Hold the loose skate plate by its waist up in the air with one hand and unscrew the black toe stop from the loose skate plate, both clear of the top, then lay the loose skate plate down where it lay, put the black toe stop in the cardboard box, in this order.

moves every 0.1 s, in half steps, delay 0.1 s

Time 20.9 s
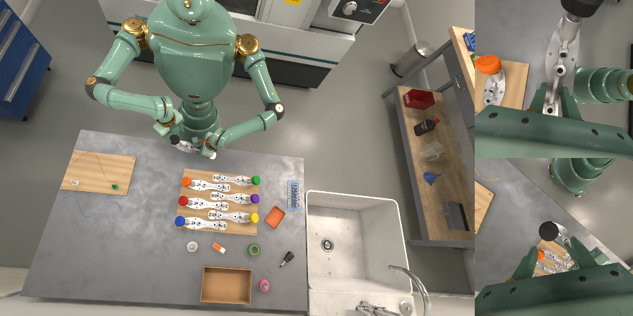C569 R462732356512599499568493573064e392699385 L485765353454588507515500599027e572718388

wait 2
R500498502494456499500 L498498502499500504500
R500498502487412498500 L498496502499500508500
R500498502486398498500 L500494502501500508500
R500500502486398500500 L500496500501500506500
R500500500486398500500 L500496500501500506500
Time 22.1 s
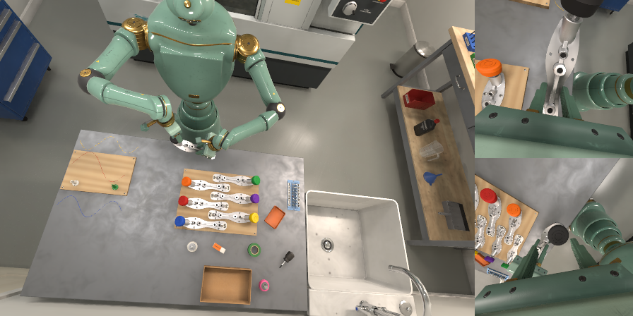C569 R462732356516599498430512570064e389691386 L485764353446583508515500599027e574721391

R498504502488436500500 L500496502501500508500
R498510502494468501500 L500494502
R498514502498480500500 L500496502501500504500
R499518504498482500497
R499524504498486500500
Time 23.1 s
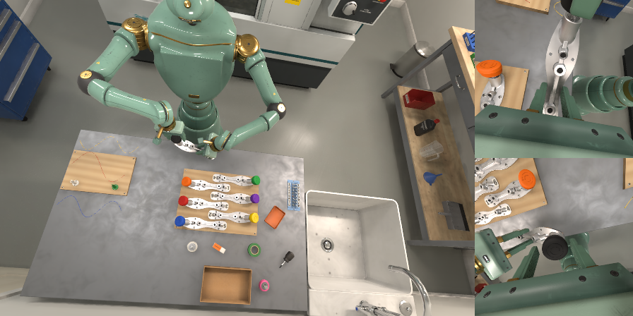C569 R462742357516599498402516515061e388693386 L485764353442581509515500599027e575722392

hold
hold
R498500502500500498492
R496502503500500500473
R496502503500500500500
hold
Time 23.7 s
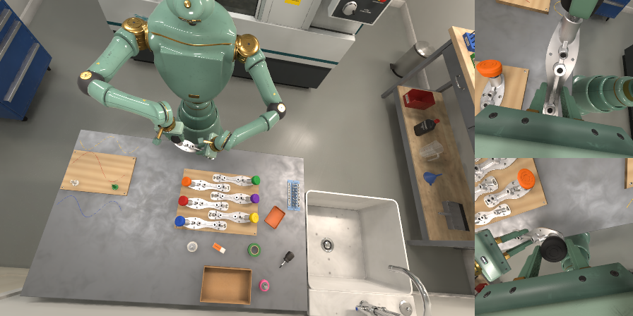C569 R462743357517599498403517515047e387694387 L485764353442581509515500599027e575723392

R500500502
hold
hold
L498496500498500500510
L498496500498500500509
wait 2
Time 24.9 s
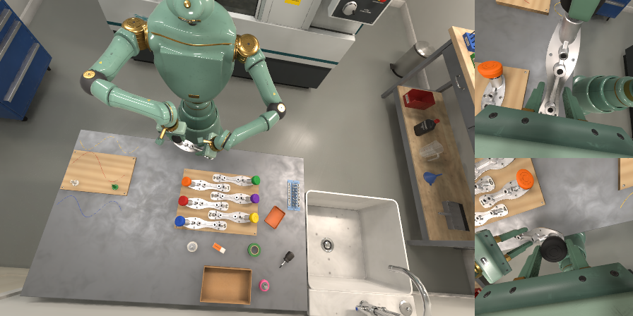C569 R464741356509600499402509515047e392690385 L485764353442581508515501599036e575722392

R510478500502500510500
R506486501499500506500
hold
R502496502500500500500
hold
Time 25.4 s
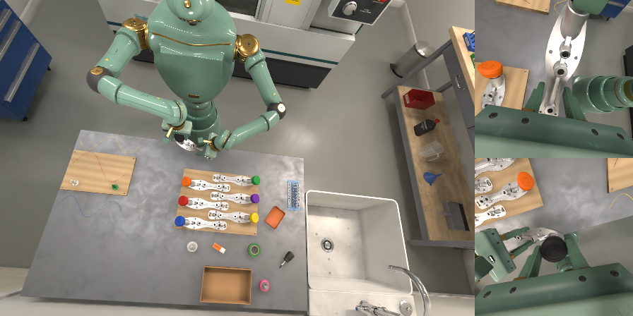C569 R466737356500600500401500515047e399685384 L485764353442581508515501599036e575722392

hold
L500496502500500500497
hold
L500496502500500500467
hold
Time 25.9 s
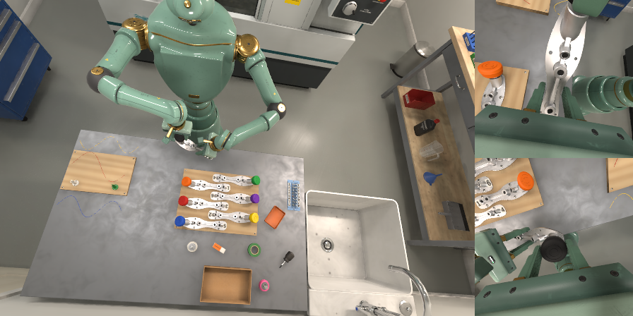C569 R466737356500600501401500515047e400684384 L485763353442581508515500599027e576722392

hold
hold
hold
R498498500500456500500
R498498500500410498500
R500498502500394498500 L500498500
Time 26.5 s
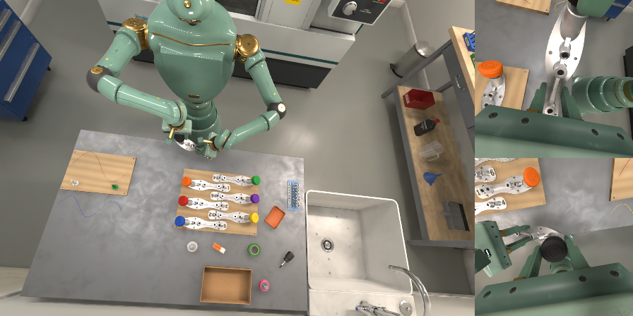C569 R466737356500600501400500492047e400684384 L485763353442581508514500599027e576722392

R500496502500394498500e500490502
R500496502500394498500
R500498502502396498500
R500496502501396496500
R500496502501394496500
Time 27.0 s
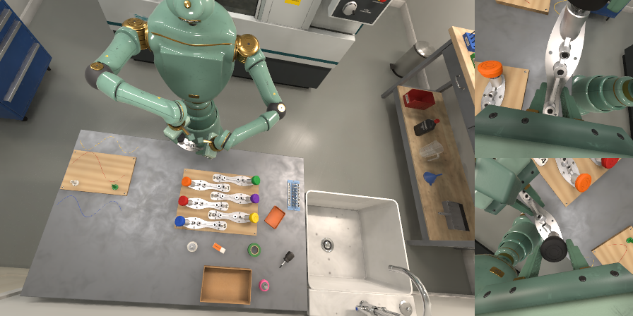C569 R466737356500600500455500411047e400680385 L485763353442581509515500599027e575722391

R500496502502394498500
R500496502502396498500
R501498504502396498500
R501498504502396498500
R500496502502396500500
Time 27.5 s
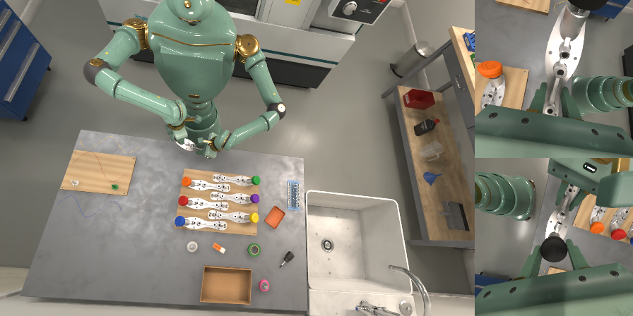C569 R466737356501600500552500415047e400677386 L485763353442581509515500599027e575722392

R500496502502394500500
R500498502502394500500
R500498502500396500500
R500498502500396498500
R500498502502402498500
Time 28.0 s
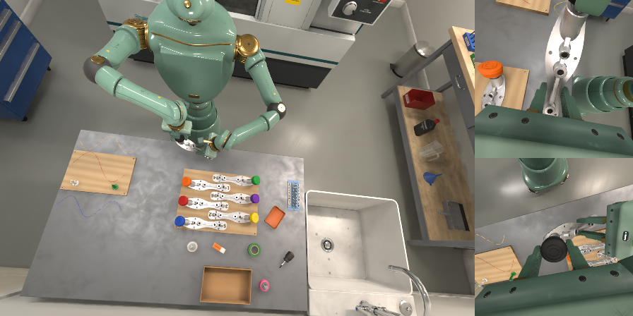C569 R466737356500600501600500499047e401674387 L485763353442581509515500599027e575722392

R500496502502440498500
R502498502500480498500
hold
R500498502
R500498500500500498512
hold
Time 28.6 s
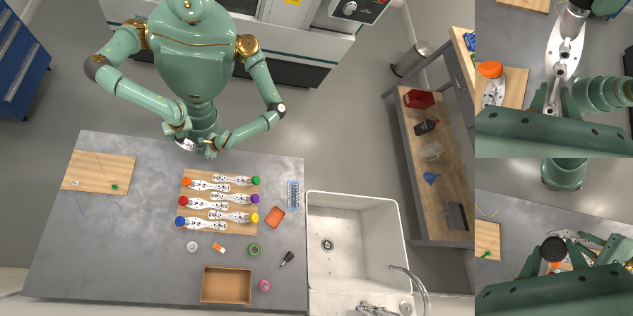C569 R466737356500600501593500536047e402673387 L485763353442581509515500599027e575722392

hold
R500500502
hold
hold
R500500502500544500500
R500500502500590502500
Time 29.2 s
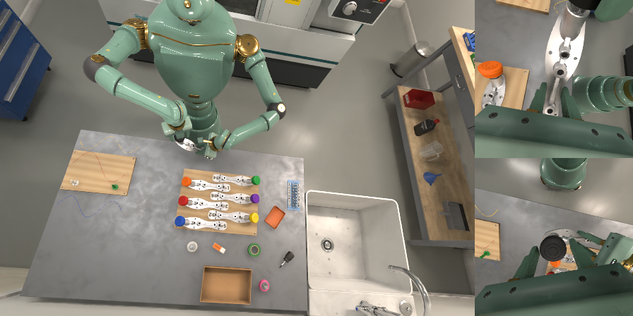C569 R466737356500600501593499536059e401673387 L485763353442581508515500599027e575722392

R500500502500604502500
R500498502500606500500e495512497
R498498502498606500500
R498500500500606502500
R500500500500606500500
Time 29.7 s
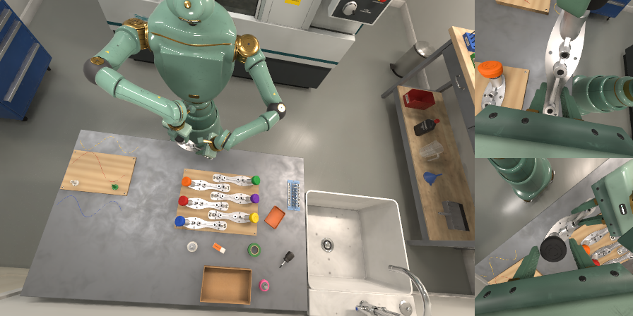C569 R466737356500600501583500444059e401675386 L485763353442581508515500599027e575722391

R502500502498606500500
R500500502500604502500
R498500502500604502500e499518494
R500500502500606500500
R500500502498606500500
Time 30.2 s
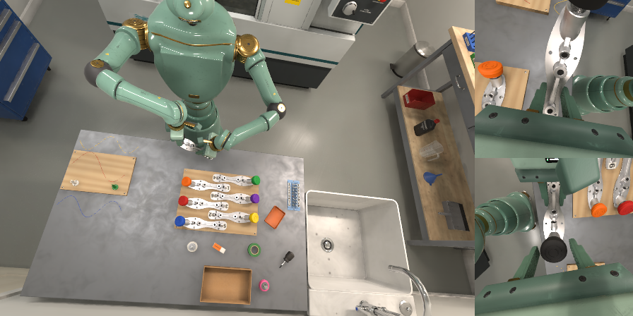C569 R466737356500600501496501400059e400679385 L485763353442581508515500599027e575722392

R498500502500606502500
R500498502500606502500
R500500502500606502500
R500500502498604500500
R500498500498604500500
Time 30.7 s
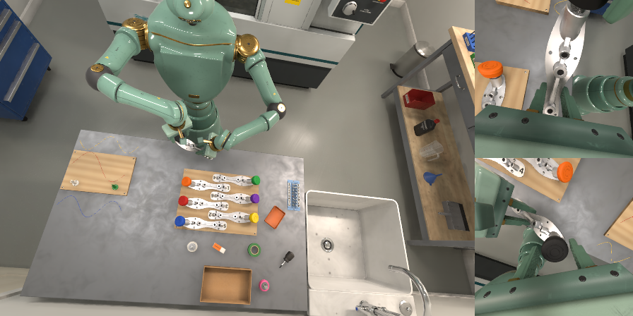C569 R466737356500600501412500452059e400682384 L485763353442581508515500599027e575722392

R498500500500606502500
R500500502500606502500
R500498502500604502500
R500498502500606500500
R500500502500606500500e499526496
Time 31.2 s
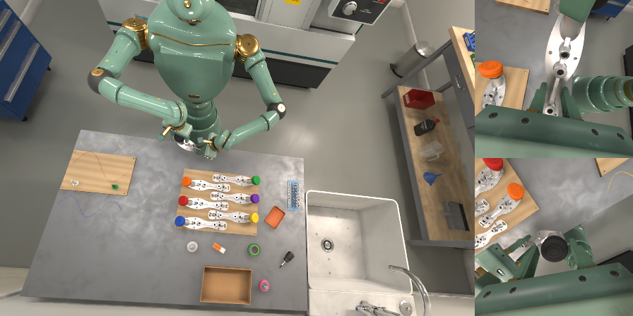C569 R466737356500600501413499549059e400686384 L485763353442581508515500599027e575722392

R500500502500604502500
R500500502500604502500
R500498502500606502500
R500498502500606502500
R500500502500606502500
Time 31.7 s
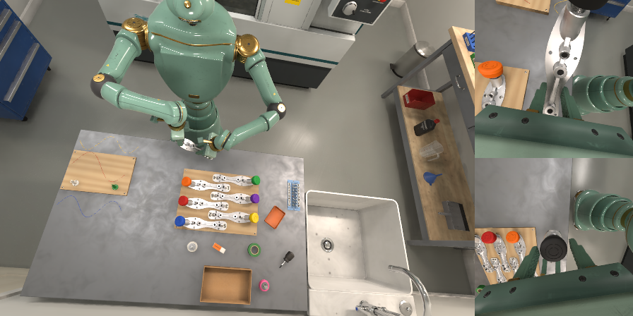C569 R466737356500600501497499600059e400692383 L485763353442581508515500599027e575722392

R500500502500598500500
R500500502500560500500
hold
hold
hold
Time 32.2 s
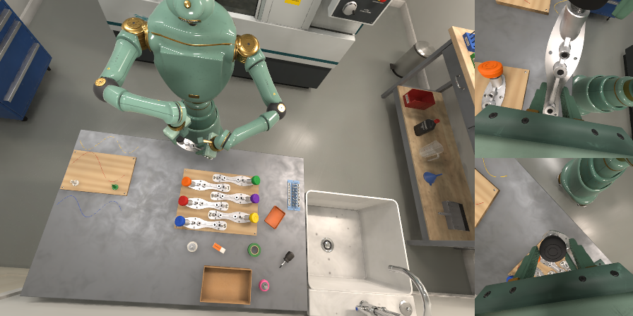C569 R466737356500600501561499580059e400696383 L485763353442581508515500599027e575722392

R496498503
R496496501
hold
R498498502500494500478
R498500502500456500500
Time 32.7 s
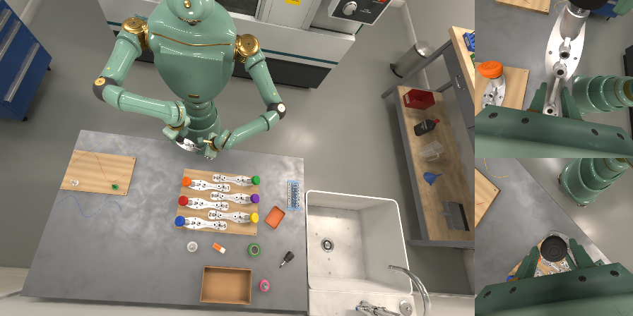C569 R466737356500600501560499580058e400696383 L485763353442581508515500599027e575722392

R500498502500416500500
R500498502500400498500e496482503
R500498502500396498500
R498496502500396498500
R500496502500398498500
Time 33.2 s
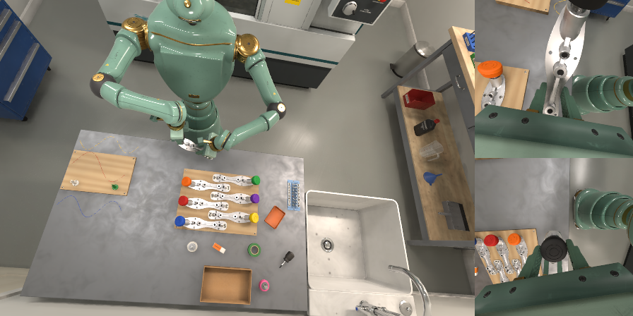C569 R466737356500600501481499598047e400691383 L485763353442581509515500599027e575722392

R500498502500398500500
R500498502502396500500
R500496502502396500500
R498498502502398498500
R498498502502398498500e496490503
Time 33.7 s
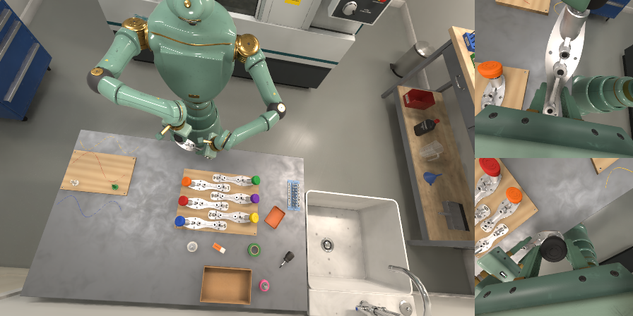C569 R466737356500600501407499537047e399685384 L485763353442581509515500599027e575722392

R498496502500396500500
R500496502500396500500
R500496502500398498500
R500496502502398498500
R500496502502396498500
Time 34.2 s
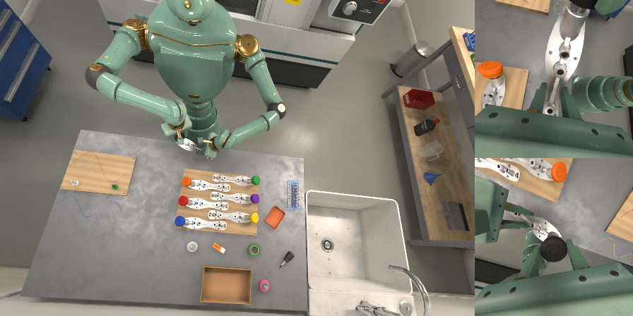C569 R466736356500600500418500442047e399681385 L485763353442581509515500599027e575722391

R500496502502396498500
R500496502502396498500
R501496504502398498500
R499496504502398500500
R498496502504396499500
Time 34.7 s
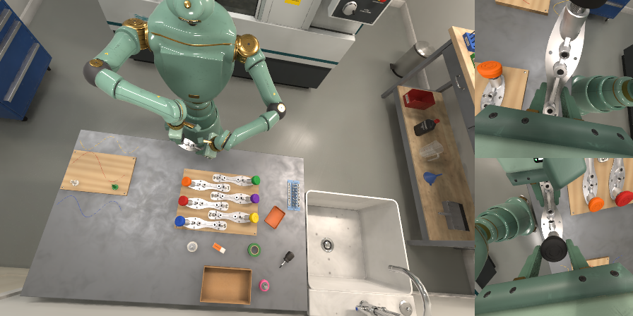C569 R466736356500600499505499400047e400677386 L485763353442581509515500599027e575722391

R498498502504396499500
R498498502504398499500
R499496504502398502500
R499496504502396502500
R498498502502396502500
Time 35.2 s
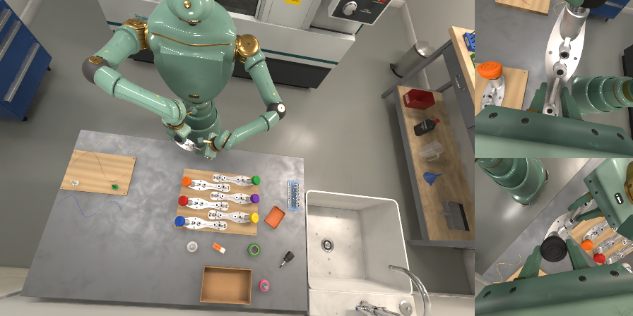C569 R466736356501600499587499450047e400675387 L485763353441580509515500599027e575722391

R498498502502398502500
R498498502500404502500
R498498502500440502500
hold
R498498502501498504500
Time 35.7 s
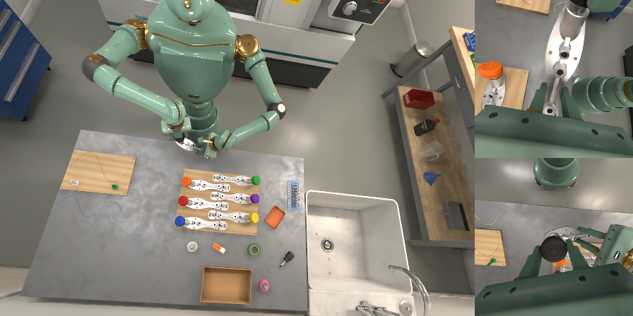C569 R466736356502600501597498524047e400673387 L485763353441581509515501599027e575722392

hold
R498498502501508504512
R498498502501546504500
R498498500501586504500e499512496
R500500500500602502500
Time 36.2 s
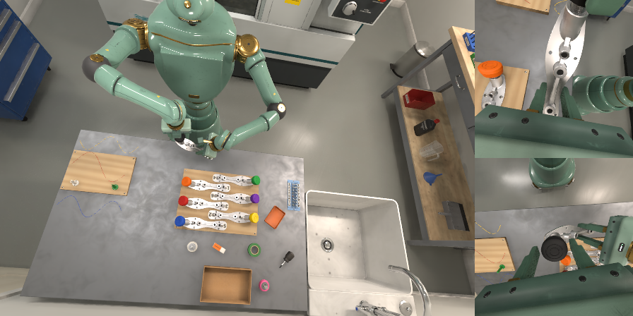C569 R466736356500600501600500500059e401673387 L485763353442581508515500599027e575722392

R500500502500604502500
R500500502500606502500
R500500502498606500500
R498500502498606500500
R498500500500606500500
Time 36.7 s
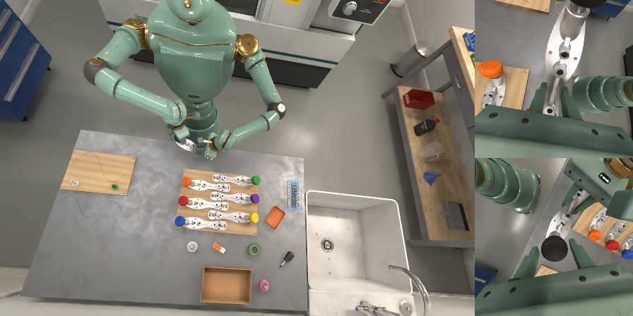C569 R466736356500600501552500415059e400676386 L485763353442581508515500599027e575722392

R500500502500606500500
R500500502500606502500
R500500502500604502500
R500500502500604502500
R500500500500606502500
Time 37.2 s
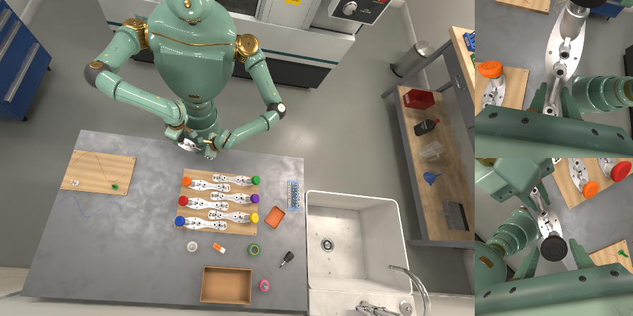C569 R466737356500600501454501411059e400679385 L485763353442581508515500599027e575722392

R500498502498606500500
R500498502498606500500
R498500502500606502500
R500500502500606502500e499520496
R500500502500604502500
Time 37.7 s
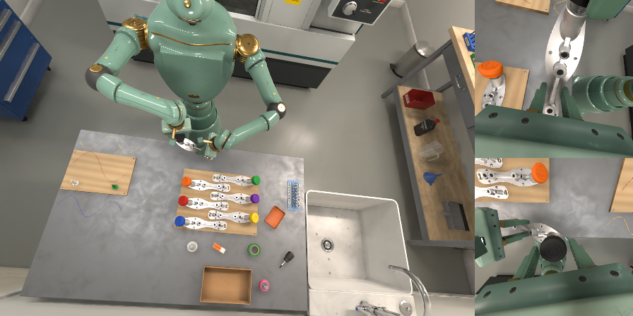C569 R466736356500600501400500493059e399682385 L485763353442581508515500599027e575722392

R500500502500606502500
R500498502500606500500
R500498502500604500500
R500498500500604502500
R500500502500606502500
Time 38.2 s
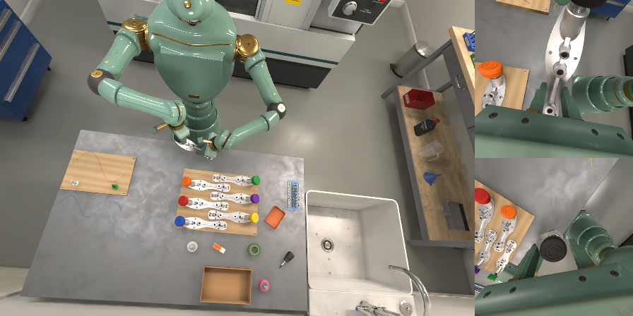C569 R466736356500600501451499587059e399688383 L485763353442581508515500599027e575722391

R500500502500606502500
R498500502500606502500e502524498
R500498502500606502500
R500500502500606502500
R500500502498598502500
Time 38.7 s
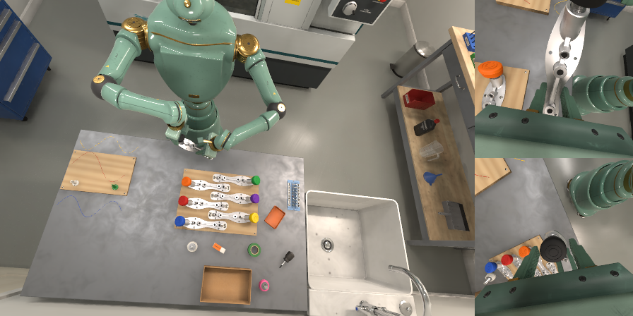C569 R466736356500600501540499592059e400693383 L485763353442581508515500599027e575722392

R500498500498560500500
hold
R500500502
hold
hold
hold
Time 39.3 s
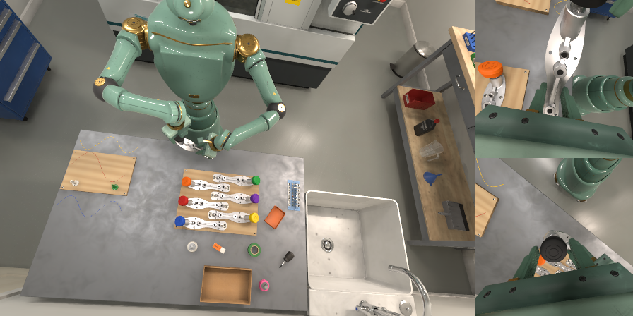C569 R466737356500600501570499571059e400696383 L485763353442581508515500599027e575722392

R500498502500454500478
R500498502500408500500
R498498502500394500500
R498498502502392498500e494482503
R498498502502392498500
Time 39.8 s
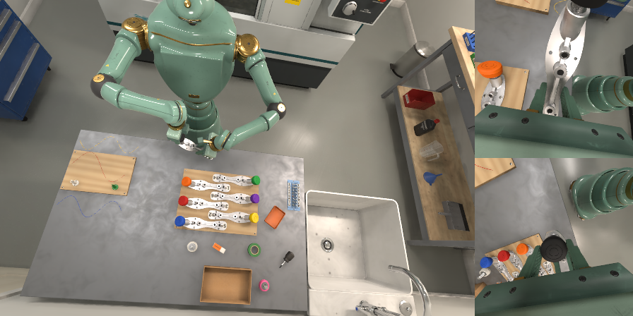C569 R466737356500600501512499599047e400692383 L485763353442581509515500599027e575722392

R498496502500392500500
R500496502500392500500
R500498502502392500500
R500498502502392500500
R498498502500392500500
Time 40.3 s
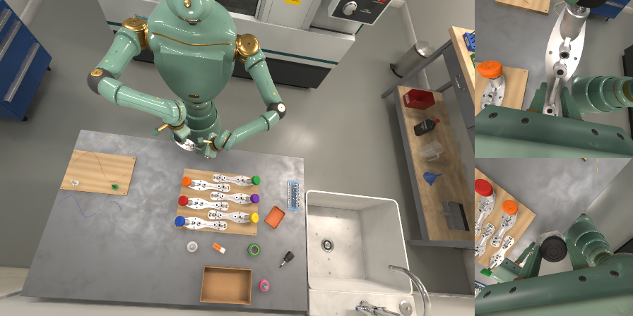C569 R466736356500600500420500560047e399686384 L485763353442581509515500599027e575722392

R499496504500392500500
R499496504500394502500
R498496502500392502500e502490502
R498498500500392500500
R498498500500392500500
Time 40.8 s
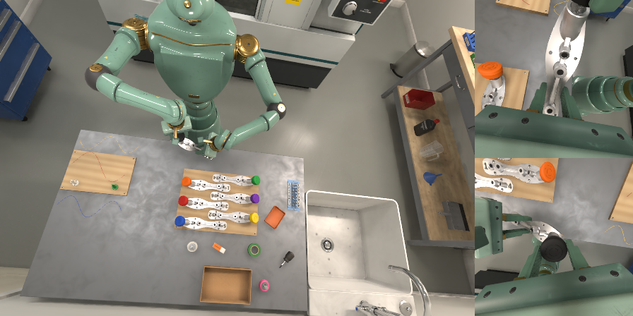C569 R466736356501600500408501461047e399682385 L485763353442581509515501599027e575722392

R498496502500392502500
R500496502500392502500
R500496502500392500500
R498496502500392500500
R498496502500392500500
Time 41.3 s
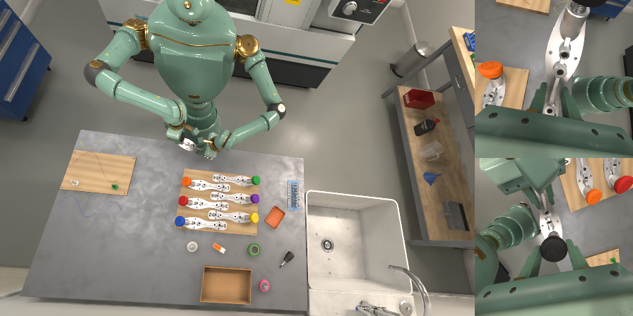C569 R466736356500600500488500401047e400678386 L485763353442581509515501599027e575723391

R498496502502392500500
R498496502502394500500
R498496500500394500500
R498496502500392500500
R498496502502392500500
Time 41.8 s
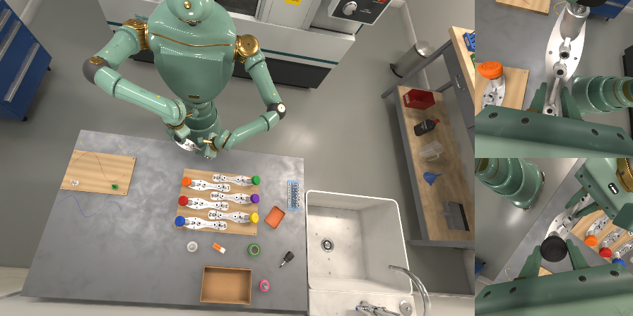C569 R466736356501600500579499439047e400675386 L485763353442581509515500599027e575722391

R500496502502392500500
R498496502500392500500
R498496502500400500500
R498496502500438502500
hold
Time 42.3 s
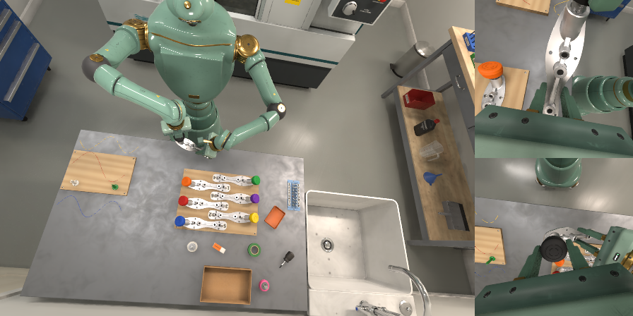C569 R466736356501600501595499531047e400673387 L485763353442581509515500599027e575722391

hold
hold
R500498502500500500500
hold
hold
hold
R500498502
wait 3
R498496502500546502512
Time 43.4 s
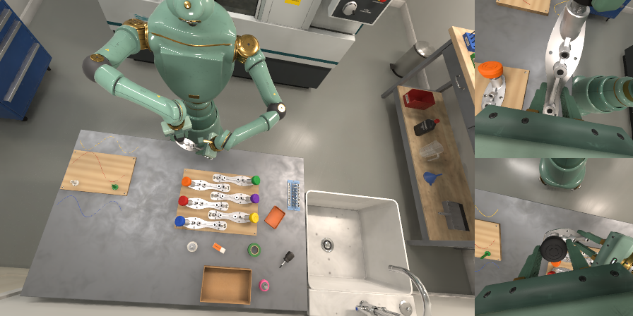C569 R466736356501600501594499535047e401673387 L485763353441581509515500599027e576723392

R498496500500592502500
R498496500500608502500
R498500502500608500500
R500500502500608500500
R500500502500608500500
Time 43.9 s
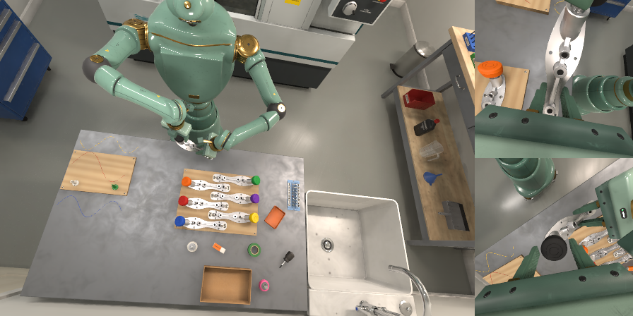C569 R466736356500600501587500450059e401674387 L485763353442581508515500599027e575722391

R500500502500608500500
R498502500500608502500
R498502500500608502500
R500500502500608500500
R500498502500606500500
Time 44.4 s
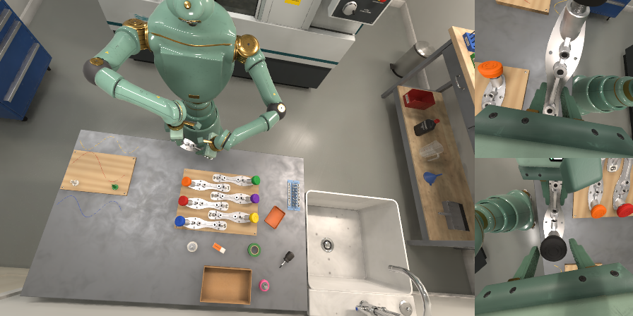C569 R466736356500600501500501400059e400676386 L485763353442581508515500599027e575722391

R500498502498606502500
R500500502498608502500e499518494
R500500502500608500500
R498500500500608500500
R498500500500608502500
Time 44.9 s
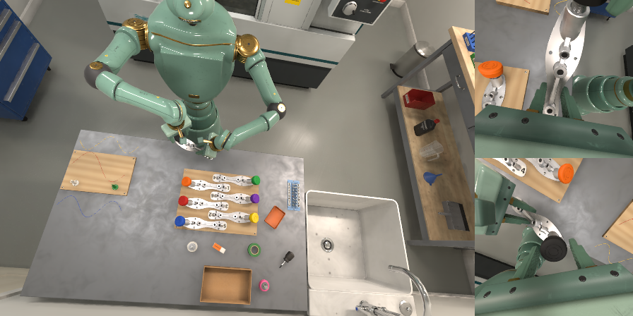C569 R466736356500600501414501449059e399680385 L485763353442581508515500599027e575722392

R500498502500608502500
R501498504500608502500
R500498502500608502500
R500500500498608502500
R500500502498606500500
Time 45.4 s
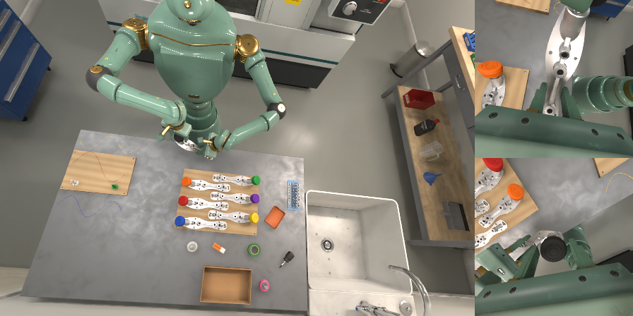C569 R465736356500600501413499549059e399683384 L485763353442581508515500599027e575722392

R500500502500606500500
R500498502500608502500
R500500502500608502500
R500500502500608500500
R500500502500608500500
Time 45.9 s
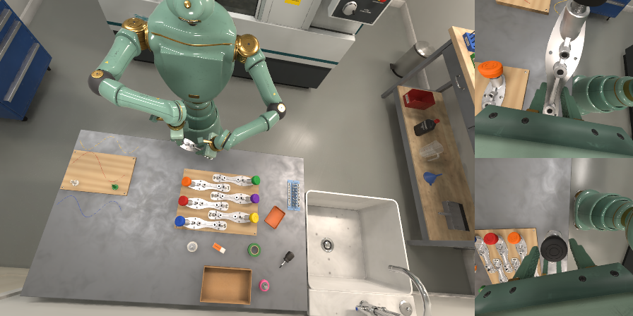C569 R466736356500600501499499600059e399688384 L485763353442581508515500599027e575722391

R500498502500608502500
R500498502500592502478
R500498500500514500500
R498500502500432500500
R498498502500398498500e496484503
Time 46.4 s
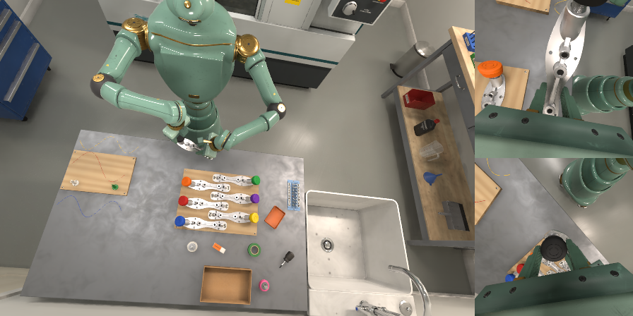C569 R466736356500600501551499586047e400692383 L485763353442581509515500599027e575722391

R498498502500392498500
R500498502500392500500
R500498502500392500500
R500496502500392500500
R498498502502392500500
